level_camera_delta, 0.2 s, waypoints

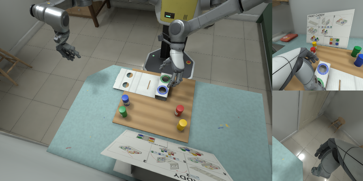R -389 597 577, 37 93 -6, -91 37 18, 35, tips 14 24 134, 24 75 135, 6 76 135, -11 77 131. L 105 634 443, -41 91 -8, -40 -10 91, 91, tips 10 3 134, 25 -105 136, 7 -105 135, -12 -105 131. Base. Camera 1524, -6 86 50, 100 7 0

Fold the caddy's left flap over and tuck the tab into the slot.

R550530490500500500499t500502500i500500500m500499500r500500500 L500496498493531518506t500503500i499497500m500497500r500497500 B499500500
